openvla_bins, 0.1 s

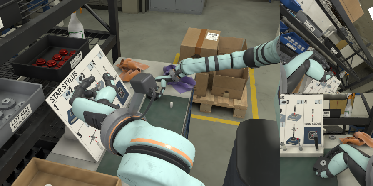R 67 4 1277, -40 92 -4, -81 -34 48, 28, tips 13 11 105, 13 67 106, 5 37 62. L -70 -22 453, 5 -60 80, 97 -15 -17, 6, tips 13 -26 104, 13 -52 105, 5 -37 63. Base. Camera 1649, -2 -81 -59

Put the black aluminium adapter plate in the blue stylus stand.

128 128 128 128 128 128 37 128 133 128 129 124 128 128 128 127 128 128 128 128 128 128 19 128 128 128 128 128 128 128 128 128 128 128 128
